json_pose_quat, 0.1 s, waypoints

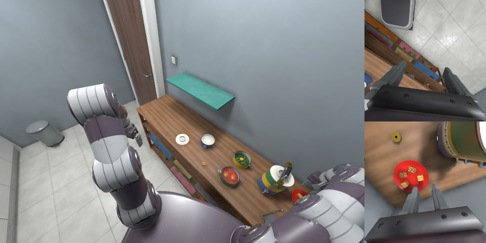R 439 -579 117, 4 -2 -100, 67 74 1, 34. L 322 432 268, 0 0 -100, 0 100 0, 94. Base. Camera 19 24 862, 66 22 -71, 31 -95 0
{"right": {"position": [0.439, -0.579, 0.117], "rotation": [0.024, 0.361, 0.932, -0.002], "gripper": 0.034}, "left": {"position": [0.322, 0.432, 0.268], "rotation": [0.001, 0.000, -1.000, 0.000], "gripper": 0.094}, "base": [0.000, 0.000, 0.000]}

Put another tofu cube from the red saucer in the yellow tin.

{"right": {"position": [0.429, -0.590, 0.061], "rotation": [0.003, 0.357, 0.934, -0.001]}, "base": [0.000, 0.000, 0.001]}
